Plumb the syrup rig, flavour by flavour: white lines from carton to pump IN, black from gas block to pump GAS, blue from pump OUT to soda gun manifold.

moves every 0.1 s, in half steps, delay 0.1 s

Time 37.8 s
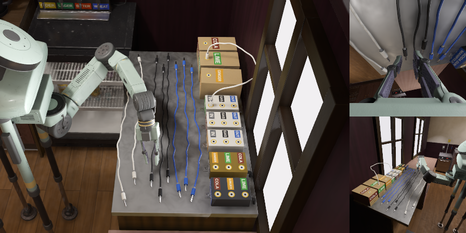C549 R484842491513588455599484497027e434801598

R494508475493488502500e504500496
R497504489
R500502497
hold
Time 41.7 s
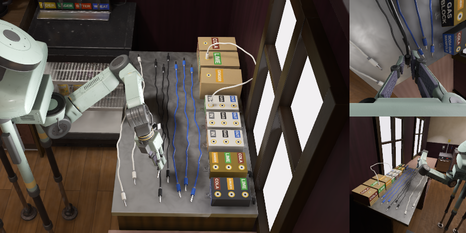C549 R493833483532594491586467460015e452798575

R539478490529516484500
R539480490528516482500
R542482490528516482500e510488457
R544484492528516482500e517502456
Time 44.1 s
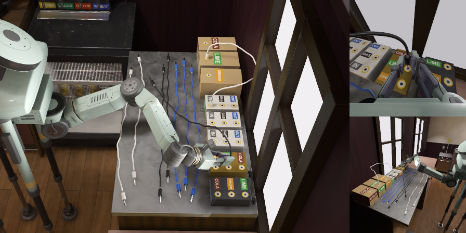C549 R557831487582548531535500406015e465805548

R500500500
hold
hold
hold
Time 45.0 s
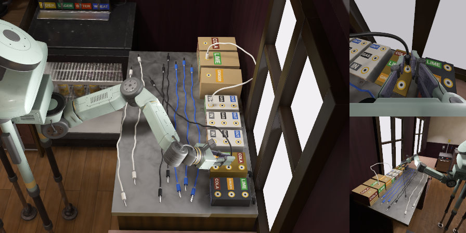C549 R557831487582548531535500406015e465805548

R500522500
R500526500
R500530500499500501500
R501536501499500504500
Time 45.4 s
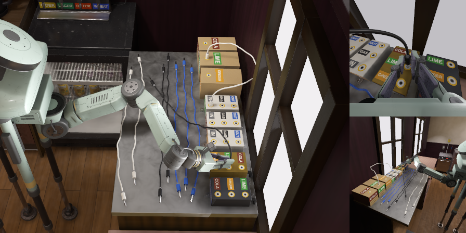C549 R557836487582548531535501406015e465807549

R503544500499500507500
R503550500497500509500
R503546500497500509500
R501534501
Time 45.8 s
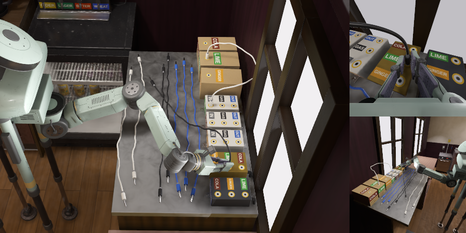C549 R558841488581549531535500406015e466810549

R501530501499500507500
R500520500500500506500
R500512500503500503500
R500510500
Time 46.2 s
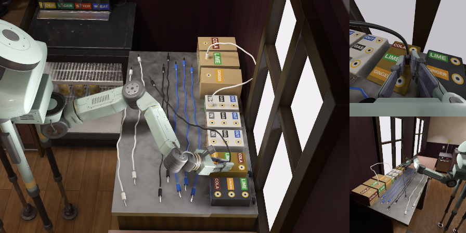C549 R558841488582549530535499406015e466810549

R500508500
hold
hold
R500506500501500501510
R499504499500500500509
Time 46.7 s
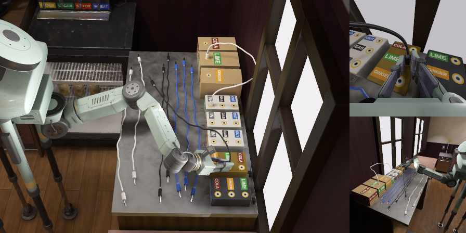C549 R558841488582549531535500406015e466810549

R491502497
R484500493
R464496485
R446492479
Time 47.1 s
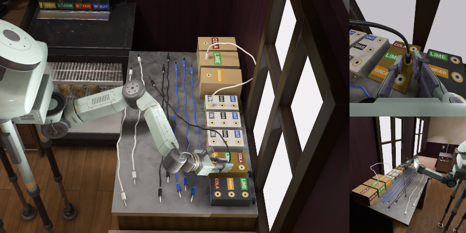C549 R556841487582548531535500406024e466809549

R426488474
R414486471500502503500
R410482481503504508500
R418476500505508513500
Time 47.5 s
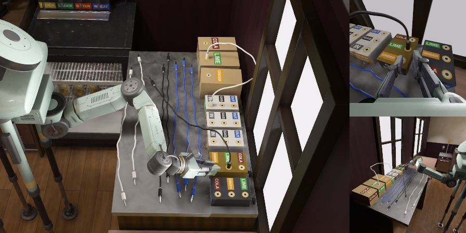C549 R541839482582549530534500406024e465806550

R429474526508514518500
R439476550509518522503
R450482568511520527500
R456488579511522529500
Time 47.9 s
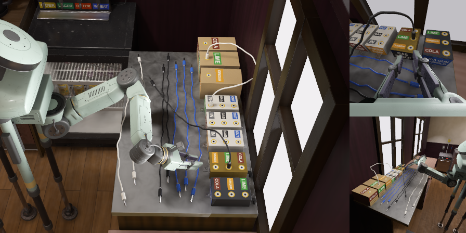C549 R524833486578557524524509403024e460801560

R460492586511522529500
R464496587509522528500
R464500590511522529500
R466502592511522529500
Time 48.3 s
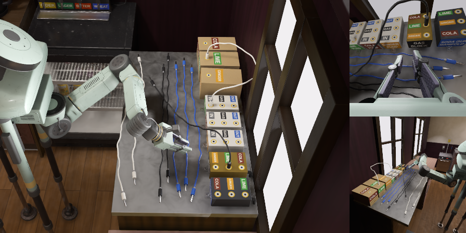C549 R515832504568571517504519402024e450800580

R467502593511524529500
R469504594511524529500
R470504593512522528500
R470506593512522528500
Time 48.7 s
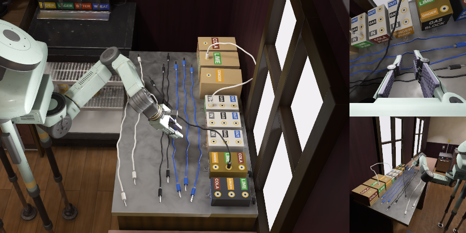C549 R508832524555583512482526405027e438804596

R469506594511522529500
R472506591509522528500e450504535
R472508591511522529500e444488530
R472508591512522528500
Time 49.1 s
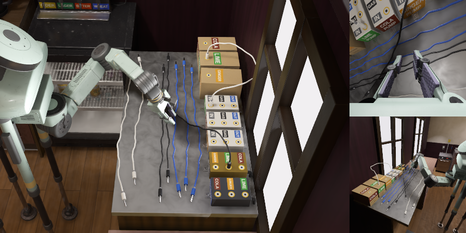C549 R501833544538592511461527412027e427807606

R473508590511522527500
R473510593512522528500e455482515
R473512596512522528500e456476511
R473510593512522528500e469490509
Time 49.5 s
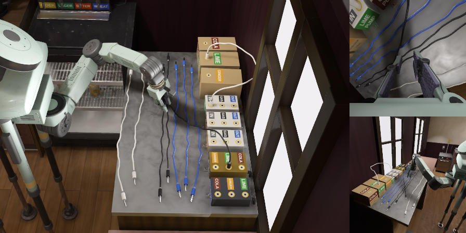C549 R495836564520597514441523423027e416805610

R473512593511524529500e470484505
R474512594511524529500e470472499
R473512593511522527500e477482501
R474514591511522527500
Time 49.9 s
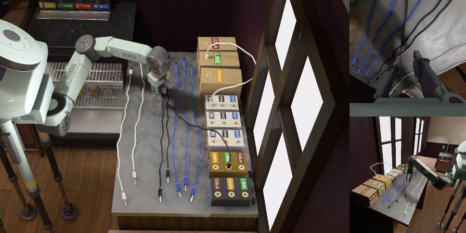C549 R489838585502598519425514436027e409801612

R476516593512524528500
R477516591512524528500
R478516581511520524500e491482495
R481516573511518521500e488474492
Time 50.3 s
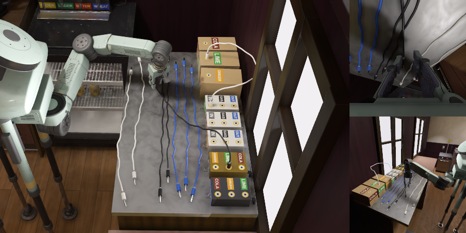C549 R484841605486595528413502451027e407801612

R486512553508514515500
R492508531505508510500
R498504514
R500500503
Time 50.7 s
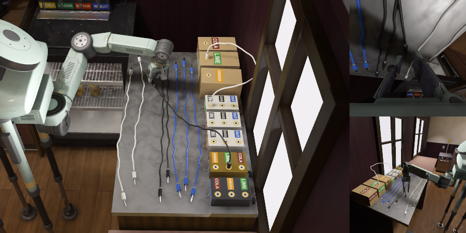C549 R480844617478591534409493460027e405798612

hold
hold
R501510499501500499500
R503520500504500496500
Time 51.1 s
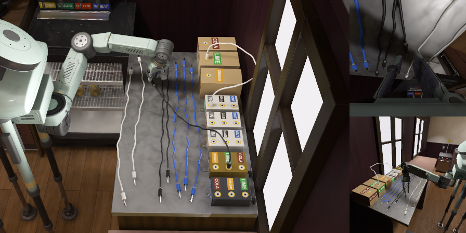C549 R480844617478591535409493460027e405798612

R503534500504498493500
R503542500503498491500
R501540501504498493500
R501530499
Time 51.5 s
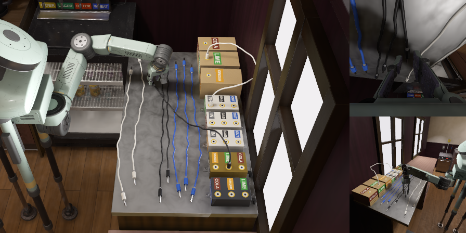C549 R481851617481591537409498459027e404800613

R501520499
R500510500
R500504500
R500504500500500500473
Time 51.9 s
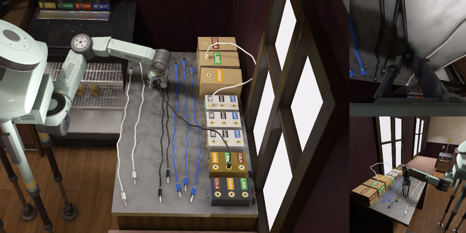C549 R481855617483591538409500459027e404802614

hold
hold
hold
hold
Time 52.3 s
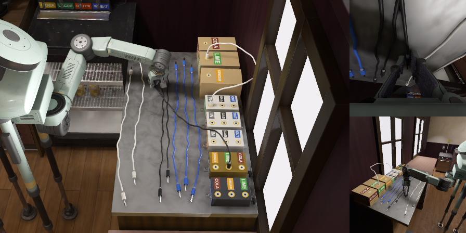C549 R481855617483591538409500459016e404802614

hold
hold
hold
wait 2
R501496501499500499500
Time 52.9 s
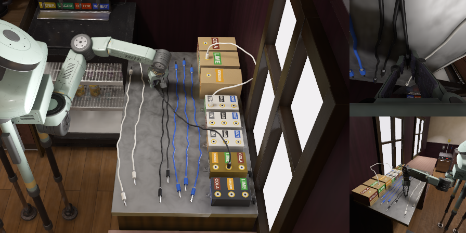C549 R481855617483591538409500459015e404802614

R500486500498500496500
R501466496495498490500
R503450494491496483500
R505434491487494476500
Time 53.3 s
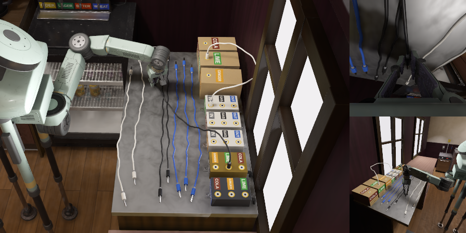C549 R482850617487593535409504458015e402801614

R505428489485494472500
R507422484484494468500
R507422484481492468500
R508420483479490469500
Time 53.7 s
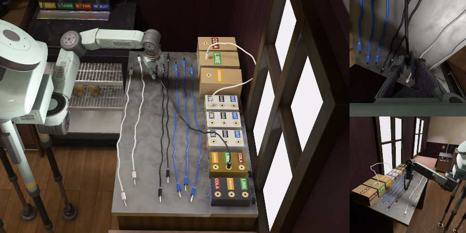C549 R483834614507597524414518452015e394799615

R511420480481490471500
R512422478481488471500
R513420477481488471500
R516416474479486472500e494500500
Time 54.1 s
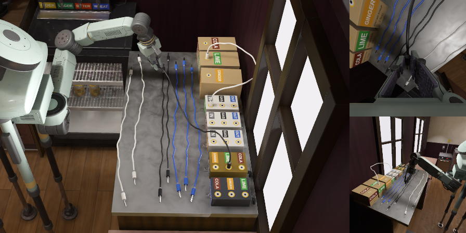C549 R485817609527596511424528442015e388797615

R516416471479486472500e511514505
R519416468478484474500e518512504
R522416468478482474500
R523416464479482475500
